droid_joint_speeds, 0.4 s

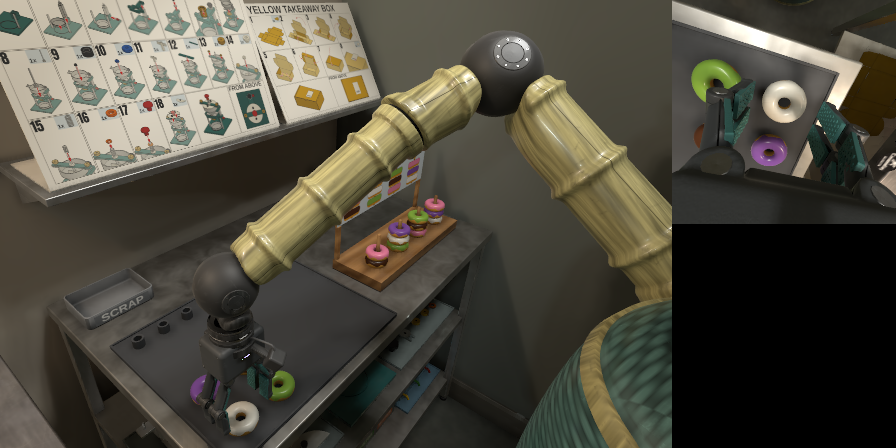R joints 129 -10 64 102 -51 -56 69, 492 314 60, -1 0 -100, -37 93 1, 74. Torso joints 455. Base. Camera 30 417 647, 75 -44 -49, -48 -87 4

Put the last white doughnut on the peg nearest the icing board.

[-0.04, -0.06, -0.08, 0.01, -0.03, 0.10, 0.02, 0.34, 0.000, 0.000, 0.000, 0.000]
